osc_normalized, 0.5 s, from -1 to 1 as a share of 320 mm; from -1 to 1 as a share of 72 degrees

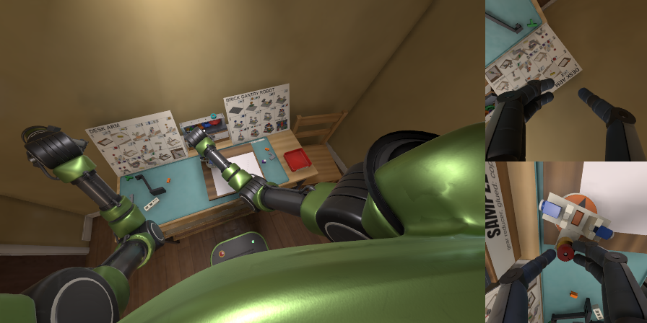R 637 32 117, 0 0 -100, -99 -16 0, 25, tips 0 -24 146, 12 18 147, -12 18 147. L 634 444 422, 63 21 -75, 40 74 54, 36, tips 0 27 145, 12 -26 146, -12 -26 146. Base. Camera 98 -21 890, 47 -17 -87, -33 -94 0

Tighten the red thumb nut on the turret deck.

[-0.002, -0.002, -0.002, 0.002, 0.002, -0.595, 0.93, 0.000, 0.031, -0.010, 0.000, -0.022, -0.008, 0.000, -0.023, -0.007, 0.000, 0.000, 0.000, 0.000, 0.000, 0.000, 0.42, 0.000, 0.000, 0.000, 0.000, 0.000, 0.000, 0.000, 0.000, 0.000, 0.000, 0.000, 0.000]
